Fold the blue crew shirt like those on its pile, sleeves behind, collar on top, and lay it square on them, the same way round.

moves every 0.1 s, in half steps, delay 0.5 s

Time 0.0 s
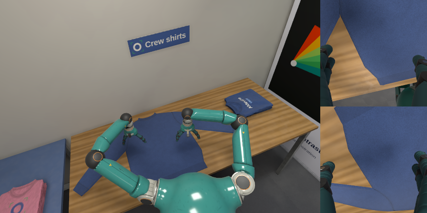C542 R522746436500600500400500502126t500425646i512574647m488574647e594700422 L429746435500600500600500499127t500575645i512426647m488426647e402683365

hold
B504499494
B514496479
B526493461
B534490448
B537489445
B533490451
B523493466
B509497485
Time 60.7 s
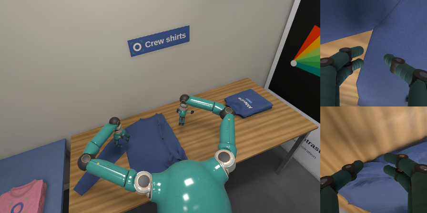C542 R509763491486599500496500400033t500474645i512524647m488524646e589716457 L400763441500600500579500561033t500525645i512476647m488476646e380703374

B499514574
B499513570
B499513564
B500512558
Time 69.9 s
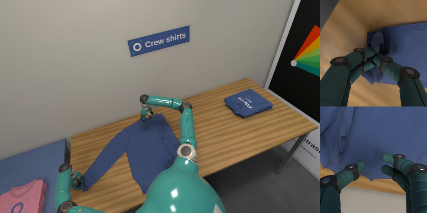C542 R447758498494599508421500439025t500479645i512520647m488521647e522711473 L331792382500600500549500587000t500507646i512496647m488495646e368720319

L539446511500516500500
L545448510500516498500
R500500500 L547446509500518498500
L549450509500518500500
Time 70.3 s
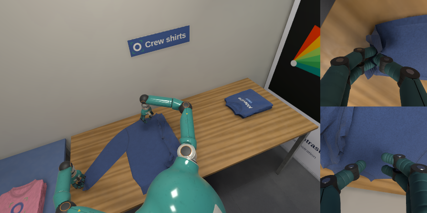C542 R447758498494599508421500439025t500479645i512520647m488521647e522711473 L335786383500600500552500585000t500507646i512496647m488495646e368716318

L553450508500518500500
L553452508500518500500
L552452506500518498500
L555454508500518498500
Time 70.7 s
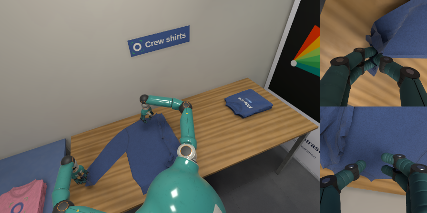C542 R447758498494599508421500439025t500479645i512520647m488521647e522711473 L342776385500600500561500579000t500507646i512496647m488495646e369710316

L555454508498520500500
L553454510498520500500
L555454510500520500500
L555456510500522498500
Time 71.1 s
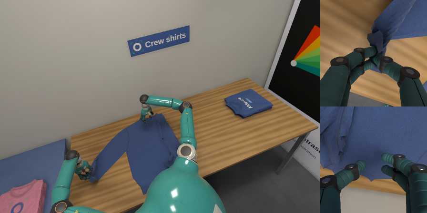C542 R447758498494599508421500439025t500479645i512520647m488521647e522711473 L354765387500600500571500570000t500507646i512496647m488496646e370704314

L555456508500522498500e514472507
L555458510500522500500
L555460510500520500500
L551464508500518498500
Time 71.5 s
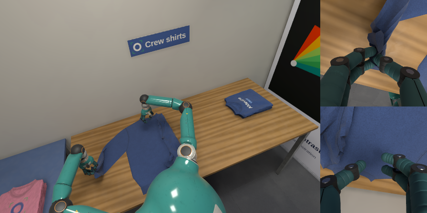C542 R448758498494599508421500439025t500479645i512520647m488521647e522711473 L365755389500600500581500559000t500507646i512496647m488496646e372699315

L542470506500516498500
L531478504500512500500
L521486504500508500500
L511494502
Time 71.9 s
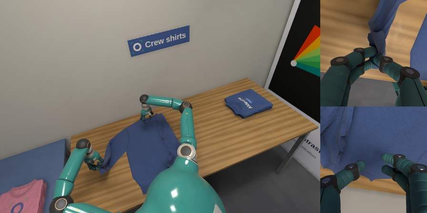C542 R448758498494599508421500439025t500479645i512520647m488521647e522711473 L377746391500600500589500545000t500507646i512496647m488496646e375694316

hold
hold
hold
hold
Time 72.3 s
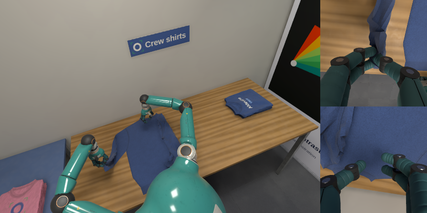C542 R447758498494599508421500439025t500479645i512520647m488521647e522711473 L385740392500600500593500536000t500507646i512496647m488496646e377690318

hold
hold
hold
hold
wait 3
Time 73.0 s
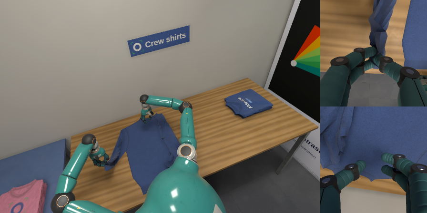C542 R447758498494599508421500439025t500479645i512520647m488521647e522711473 L386739392500600500594500535000t500507646i512496647m488496646e377690319

L510494500500504500500
L521488502500508500500
L536484505500510500500
L546482507500514500500
L555480508500516500500
L561482508500518500500
L563488508500520500500
L565492508500520500500e519484523
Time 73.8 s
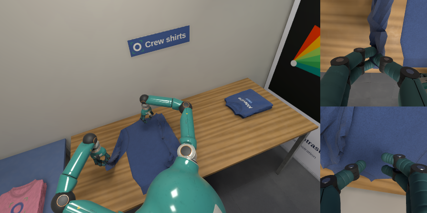C542 R447758498494599508421500439025t500479645i512520647m488521647e522711473 L389738393500600500595500531000t500507646i512496647m488496646e378689319

L563496508500520500500e519484523
L563500508498520500500e518490527
L563508508498522498500e516496529
L563518508498522498500
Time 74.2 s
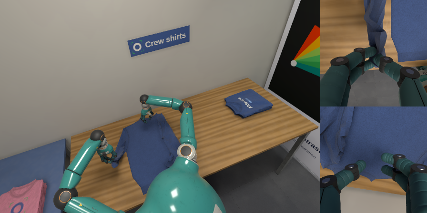C542 R447758498494599508421500439025t500479645i512520647m488521647e522711473 L401734394500600500598500519000t500507646i512496647m488496646e380687323

L563524508498522498500
L561528508498522500500
L559532509498522500500
L558534507498522498500
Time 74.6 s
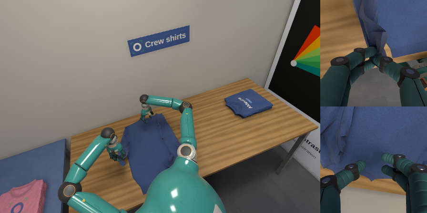C542 R447758498494599508421500439025t500479645i512520647m488521647e522711473 L415734396500600499600500504000t500507646i512496647m488496646e384684328

L556536505498522498500
L554536506498520500500
L554536506498518500500e523504536
L552538506498518500500
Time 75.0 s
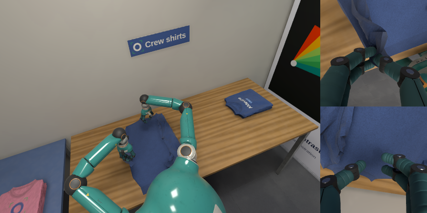C542 R447758498494599508421500439025t500479645i512520647m488521647e522711473 L428739398499600498599500488000t500507646i512496647m488496646e388684336

L550542504500518500500
L550546504500518500500
L550546504498518500500
L548546505498518500500
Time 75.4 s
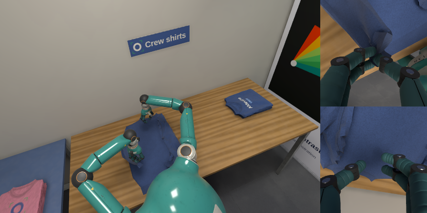C542 R447758498494599508421500439025t500479645i512520647m488521647e522711473 L440747399499600496596500472000t500507646i512496647m488496646e392687344

L546548505498518500500
L547548503498518500500
L547546503498516500500
L547546503498514500500e540516535
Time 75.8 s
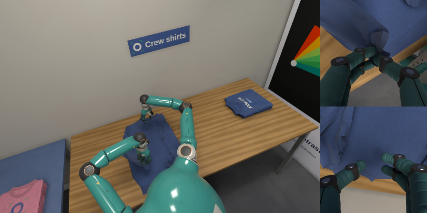C542 R447758498494599508421500439025t500479645i512520647m488521647e522711473 L451756400498600495591500460000t500507646i512496647m488496646e397689352

L549548502498514500500
L549546502498516502500
L545548503498516502500
L542550504498514500500
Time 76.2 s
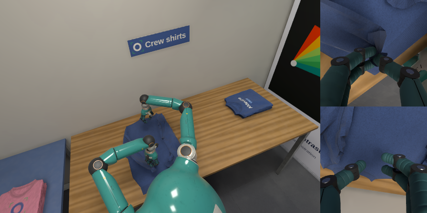C542 R447758498494599508421500439025t500479645i512520647m488521647e522711473 L461766401496600494585500448000t500507646i512496647m488496646e403694361

L535548501500510500500
L525542501500508500500
L516534499500506500500
L510524500
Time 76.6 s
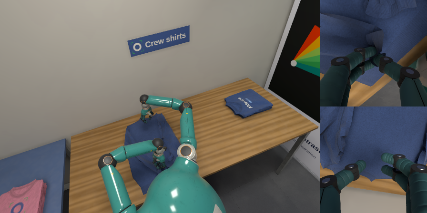C542 R447758498494599508421500439025t500479645i512520647m488521647e522711473 L473778402494600492578500437000t500507645i512496647m488496646e414700370

L506512499
hold
L500500500500502500500
hold
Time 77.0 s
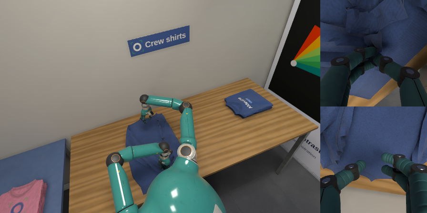C542 R447758498494599508421500439025t500479645i512520647m488521647e522711473 L478786402493599492574500433000t500507645i512496647m488496646e419705374

hold
hold
Lt500469478i500526484
Lt500479486i500516490m500514492
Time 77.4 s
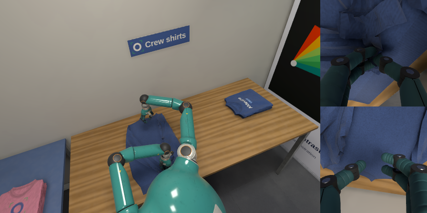C542 R447758498494599508421500439025t500479645i512520647m488521647e522711473 L479788402493599492573500432000t500507645i512496647m488496646e420707375

Lt500500496i500496497m500495498
Lt500516500i500481500m500482501
Lt500519501i500479500m500479502
Lt500519502i500480501m500481502
Lt500509501i500491501m500492501
Lt500502500i500498500m500498500
Lm500501500
hold
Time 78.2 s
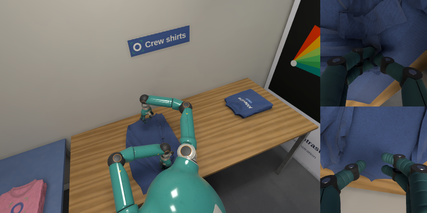C542 R447758498494599508421500439025t500479645i512520647m488521647e522711473 L479788402493599492573500432000t500509643i512492645m488492645e420707375

Li500501500
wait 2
L500498500
L500494500
L500488500
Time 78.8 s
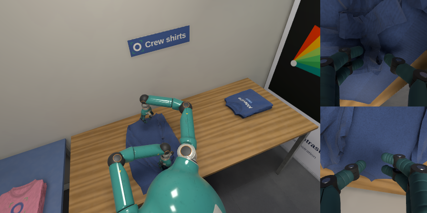C542 R447758498494599508421500439025t500479645i512520647m488521647e522711473 L479788402493599492573500432033t500526645i512476647m488476647e420707375

L500484500
L500480500
L500478500
L500484500
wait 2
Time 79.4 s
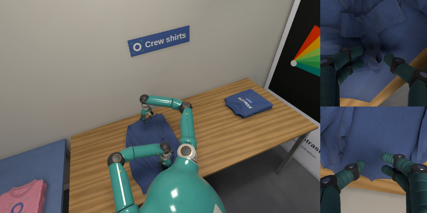C542 R447758498494599508421500439025t500479645i512520647m488521647e522711473 L479787402493599492573500432033t500526645i512476647m488476647e420706375

hold
R494502499 L496490499500494500500
R484504499502502500500 L493476495502490500500
R474508501502504502500 L486462493502484500500
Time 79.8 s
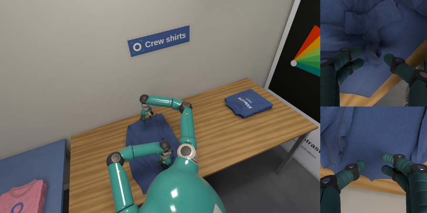C542 R447758498494599508421500439025t500479645i512520647m488521647e522711473 L479783402493599492573500432033t500526645i512476647m488476647e419704374

R467510500504504501500 L480458490502478498500e479466478
R461514500504504501500 L473466487502472498500
R455514499505504503500 L466478484502470500500
R453516501507504503500 L462486481502470500500
R453516501507506503500 L457488480504468499500
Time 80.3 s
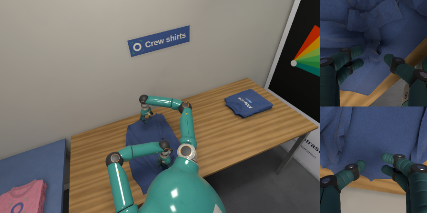C542 R446759498494599509421500439025t500479645i512520647m488521647e521711474 L479781401493600493576500434033t500526645i512476647m488476647e418702373

R451516499505506503500 L453490479504468497500
R453514499505504503500 L451492477502468498500
R453514501507504503500 L451494477502468500500
R453516501507506503500 L451496479502468500500
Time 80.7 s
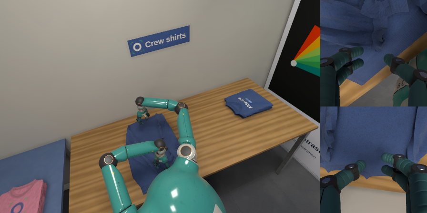C542 R438761498493599512419501442025t500479645i512520647m488521647e514713474 L473773399496600493587500450033t500526645i512476647m488476647e413696368

R453516499505506503500 L453498479502468500500
R453516499504504501500 L455500478502470500500e467486458
R453516501506504501500 L457502480502470500500
R453514499507506503500 L458504482502468502500
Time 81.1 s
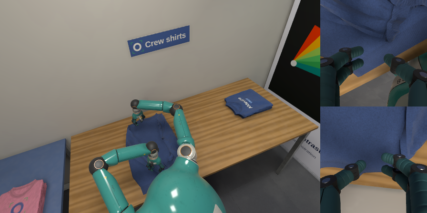C542 R427764498491598516417502445025t500479645i512520647m488521647e505715474 L463771394499600495596500472033t500526645i512476647m488476647e403693360

R453514499507506503500 L458508482502468502500
R453514501505504503500 L460510481502468502500
R457514500505504503500 L464512483502472500500
R465512499505504503500 L469510486502476500500
